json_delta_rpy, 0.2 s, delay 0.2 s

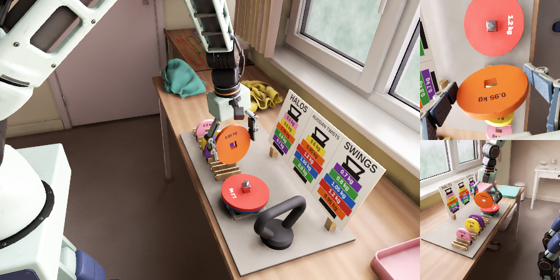R 510 245 908, 17 2 -99, -95 -25 -17, 118. Base. Camera 251 -375 1421, 23 77 -59, 96 -28 2

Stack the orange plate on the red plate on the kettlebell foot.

{"arm": {"position": {"x": 1.0, "y": -8.1, "z": -0.1}, "rotation": {"roll": -4.9, "pitch": -4.8, "yaw": 5.1}, "grip": 0.76}}
